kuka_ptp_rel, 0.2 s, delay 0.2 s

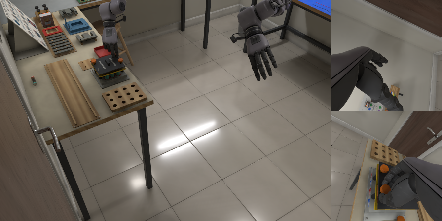R joints -42 38 103 57 -25 -34, 214 -413 899, -1 1 -100, 91 42 -1, 19, tips 15 30 124, 22 64 126, 5 64 125, -12 41 57, -27 39 53. L joints -10 20 122 159 57 -169, 480 333 1119, 34 53 -78, -92 2 -39, 96, tips 15 12 123, 26 -105 124, 5 -106 125, -16 -106 122, -40 -102 103. Torso joints 698. Base. Camera 1427 305 1778, -68 -25 -69, -32 95 -2

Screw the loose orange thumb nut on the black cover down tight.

R: PTP_REL {A1 0.44, A2 -5.94, A3 -2.31, A4 -26.15, A5 -0.77, A6 30.85}
R: GRIP(4.0)
